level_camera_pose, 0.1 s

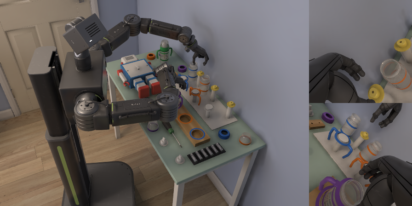R 117 1008 1224, 0 100 0, 77 0 63, 72, tips 13 -3 105, 18 82 105, 3 82 106, -11 81 102, -23 81 89. L 264 963 1408, -1 100 0, -100 -1 -3, 43, tips 13 -11 105, 20 -67 106, 6 -67 105, -8 -34 55, -18 -33 50. Base. Camera 1147, 0 67 74, 100 0 0
R529752556500600500577500563072t500500500i500500500m500500500r500500500l500500500 L566741602499600500400499497043t500500500i500500500m500500500r500500500l500500500 B500500500

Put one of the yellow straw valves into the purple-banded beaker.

R531740549500600500583500555076t500497500i500503500m500503500r500503500l500503499 L570747605500600500402500518044
